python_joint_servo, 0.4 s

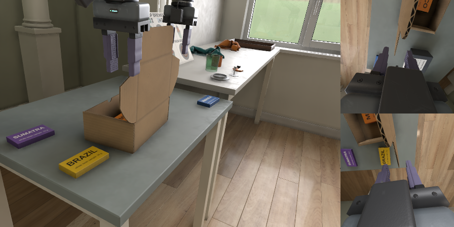R joints -38 27 -29 125 -16 -77 -44, 126 -144 234, -1 6 -100, 99 14 0, 41. L joints -37 44 -41 127 -11 -69 -14, 80 173 233, 0 -5 -100, -99 -14 1, 40. Torso joints 687. Base. Camera 453 -542 357, -43 81 -39, 87 49 8
right.servo_j([-0.672, 0.474, -0.500, 2.180, -0.279, -1.340, -0.761])
right.gripper.move(0.041)
left.servo_j([-0.639, 0.776, -0.707, 2.224, -0.191, -1.211, -0.253])
left.gripper.move(0.040)
torso.move(0.687)
base.move(0.000, 0.000, 0.000)

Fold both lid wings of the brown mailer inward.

right.servo_j([-0.655, 0.483, -0.524, 2.155, -0.254, -1.324, -0.765])
left.servo_j([-0.627, 0.770, -0.715, 2.198, -0.185, -1.195, -0.258])
torso.move(0.686)
